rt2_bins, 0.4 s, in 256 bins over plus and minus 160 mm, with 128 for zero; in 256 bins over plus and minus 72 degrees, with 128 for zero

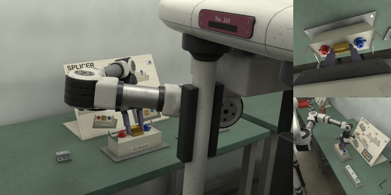R 577 87 78, -33 -4 -94, 13 -99 0, 44. Base. Camera -458 577 595, 84 -43 -33, -45 -89 2

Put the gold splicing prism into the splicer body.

0 128 128 128 128 128 128 119 128 128 128
